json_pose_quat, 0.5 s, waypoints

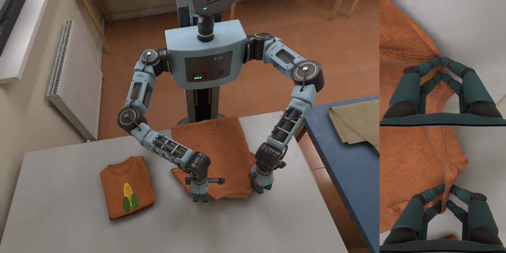R 577 -117 843, 15 0 -99, 97 -20 15, 0, tips 19 -1 131, 19 15 130, -19 12 131, -19 -3 131. L 585 115 846, 15 0 -99, 97 20 15, 0, tips 19 4 132, 19 -11 132, -19 -8 132, -19 7 132. Base. Camera 829 -141 1753, -53 2 -84, 14 99 -6
{"right": {"position": [0.577, -0.117, 0.843], "rotation": [0.046, 0.771, 0.632, 0.059], "gripper": 0.000, "thumb": [0.019, -0.001, 0.131], "index": [0.019, 0.015, 0.130], "middle": [-0.019, 0.012, 0.131], "ring": [-0.019, -0.003, 0.131]}, "left": {"position": [0.585, 0.115, 0.846], "rotation": [0.059, 0.632, 0.771, 0.047], "gripper": 0.000, "thumb": [0.019, 0.004, 0.132], "index": [0.019, -0.011, 0.132], "middle": [-0.019, -0.008, 0.132], "ring": [-0.019, 0.007, 0.132]}, "base": [0.000, 0.000, 0.000]}

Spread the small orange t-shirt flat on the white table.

{"right": {"position": [0.588, -0.118, 0.835], "thumb": [0.019, 0.025, 0.112], "index": [0.019, -0.024, 0.104], "middle": [-0.019, -0.027, 0.103], "ring": [-0.019, 0.033, 0.099]}, "left": {"position": [0.598, 0.115, 0.837], "rotation": [0.060, 0.632, 0.771, 0.047], "thumb": [0.019, -0.026, 0.111], "index": [0.019, 0.030, 0.101], "middle": [-0.019, 0.033, 0.099], "ring": [-0.019, -0.033, 0.100]}}
